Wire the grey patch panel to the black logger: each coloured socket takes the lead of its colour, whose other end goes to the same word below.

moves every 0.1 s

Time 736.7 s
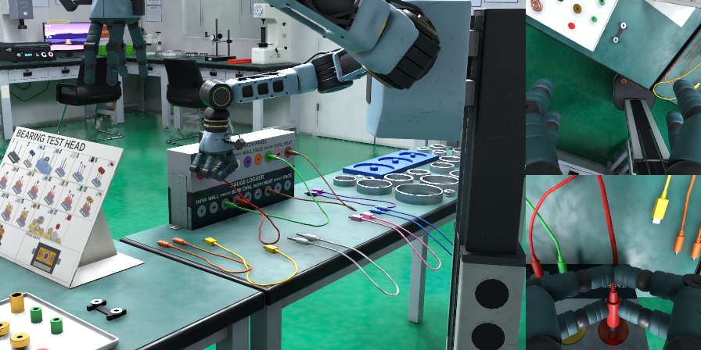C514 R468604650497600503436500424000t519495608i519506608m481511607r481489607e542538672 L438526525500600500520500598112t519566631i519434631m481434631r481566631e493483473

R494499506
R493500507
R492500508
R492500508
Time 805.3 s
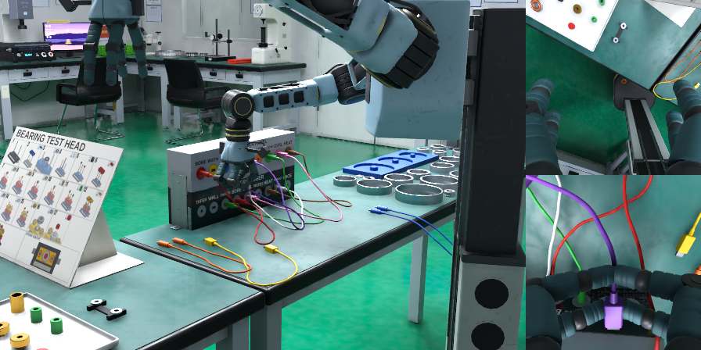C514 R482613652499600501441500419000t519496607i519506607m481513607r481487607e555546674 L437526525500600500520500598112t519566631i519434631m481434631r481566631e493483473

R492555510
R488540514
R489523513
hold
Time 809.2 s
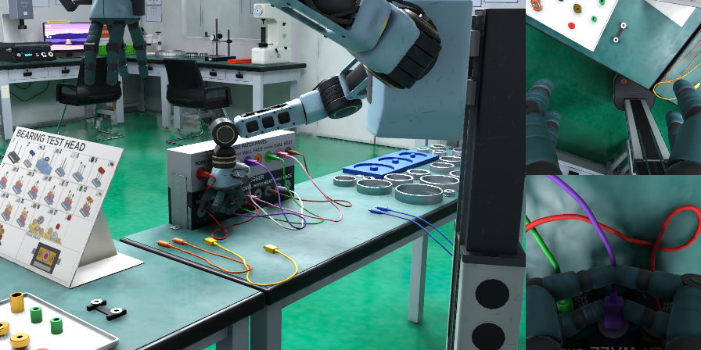C514 R473629660500600500436500423000t519496607i519506607m481513607r481487607e546552667 L438526525500600500520500598112t519566631i519434631m481434631r481566631e492483473

R499499501t500494499i500502498m500496498r500504498
R500500501t500486502i500512502m500505502r500495502
R500500501t500486502i500514502m500506502r500494502
R503500499t500488502i500513503m500506502r500495502
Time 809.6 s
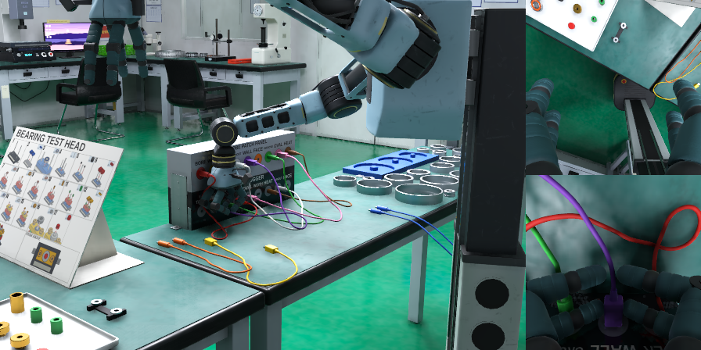C514 R473629661500600499436500423013t519484608i519513608m481517608r481483608e546552667 L437526525500600500520500598112t519566631i519434631m481434631r481566631e492483473

R514496489t500496501i500506501
R526489479t500500501i500502500
R529471476t500502500
R524452480i500499500m500501501r500501500
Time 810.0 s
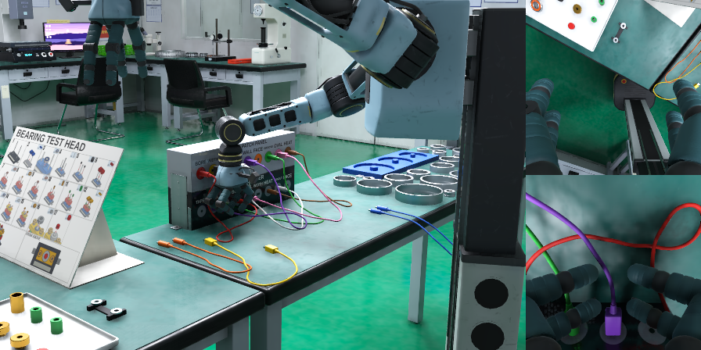C514 R479626656500600500436500423022t519481610i519519609m481520609r481481609e552551670 L437526525500600500520500598112t519566631i519434631m481434631r481566631e493483473

R515437487r500501500
R511431494m500500501
R517433501m500499500
R528440507m500498499
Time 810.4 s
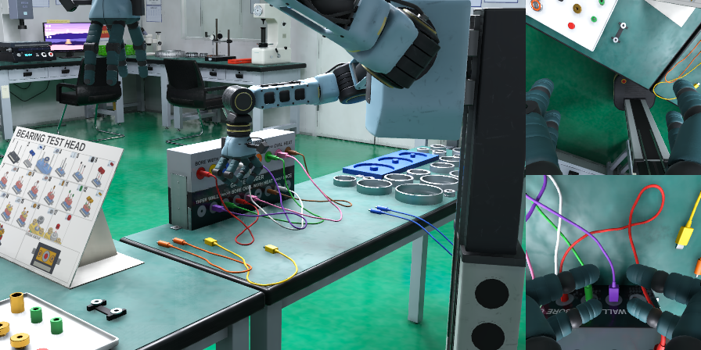C514 R483605653500600499436499423021t519481609i519518609m481520610r481482609e557543676 L437526525500600500520500598112t519566631i519434631m481434631r481566631e492483473

R545459514500501499500
R559478519
R567496523
R569507523
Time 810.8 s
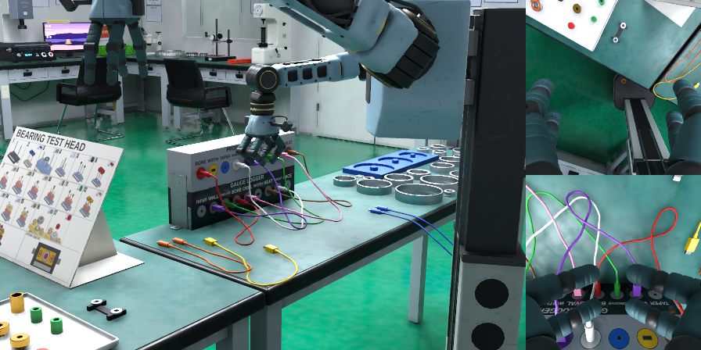C514 R500596658500600500435500424021t519481609i519518609m481519609r481482609e572528682 L438526525500600500520500598112t519566631i519434631m481434631r481566631e493483473

R568515523
R567520522
R567523522e525443491
R566524522
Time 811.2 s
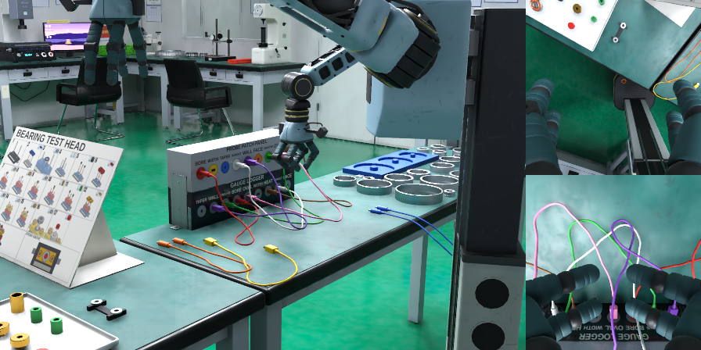C514 R522602666500600500435500424021t519481609i519518609m481519609r481482609e584506682 L437526525500600500520500598112t519566631i519434631m481434631r481566631e492483473

R566524522
R567524523500501500500
R567524523
R566525523
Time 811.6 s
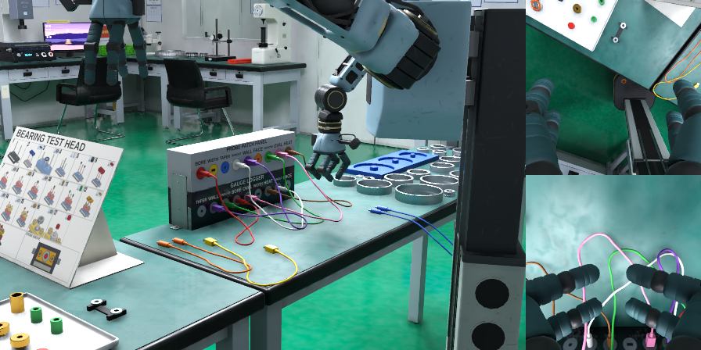C514 R543610673500600499435499424021t519481609i519518609m481519609r481482609e589493678 L438526525500600500520500598112t519566631i519434631m481434631r481566631e492483473

R565525522
R565525521
R564524521
R561522520500501499500
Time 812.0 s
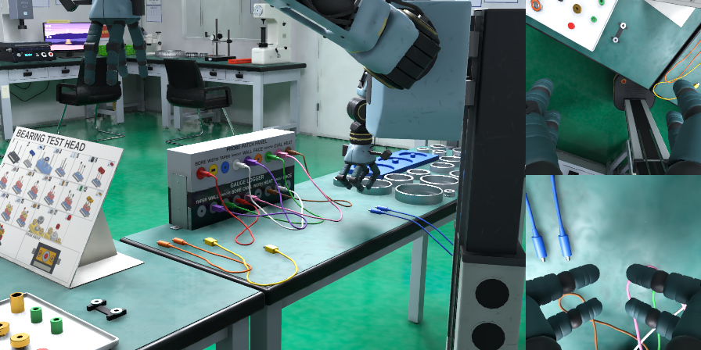C514 R565619680500600499435499424021t519481609i519518609m481519609r481482609e589491678 L437526525500600500520500598112t519566631i519434631m481434631r481566631e492483473

R552519517
R541515514501500499500
R526509508
hold
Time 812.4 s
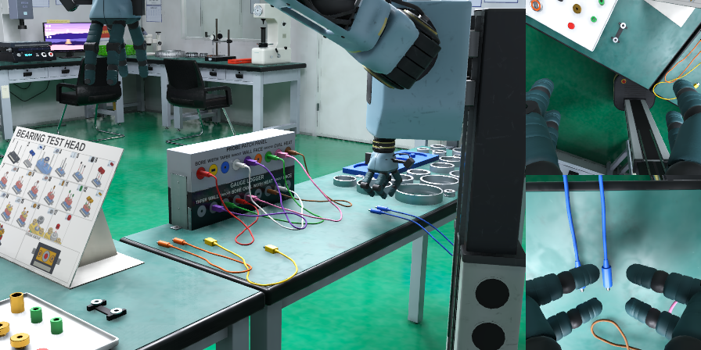C514 R579625685500600499434500424021t519481609i519518609m481519609r481482609e587494679 L438526526500600500520500598112t519566631i519434631m481434631r481566631e492483473

hold
R501499500
hold
hold
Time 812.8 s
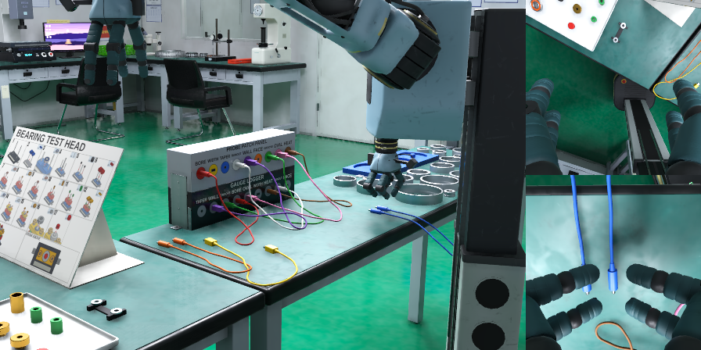C514 R581625686501600500435500424021t519481609i519518609m481519609r481482609e587494679 L437526525500600500520500598112t519566631i519434631m481434631r481566631e492483473

hold
R501508499
R502517498499499499500
R503525498499498499500
